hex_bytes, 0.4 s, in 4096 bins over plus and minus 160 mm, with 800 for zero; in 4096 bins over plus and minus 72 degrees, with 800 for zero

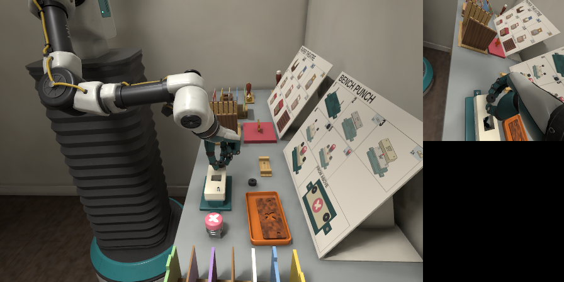R -2 390 603, 0 100 -1, 63 1 78, 22, tips 15 29 124, 24 66 126, 6 65 126, -10 40 66, -21 40 59. Base. Camera 460, -3 47 88, 100 7 0

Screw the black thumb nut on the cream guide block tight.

7FD8187FE7FB7FF6EFF498028327F48027EC7F78067ED7F48008007F3800800800800800800
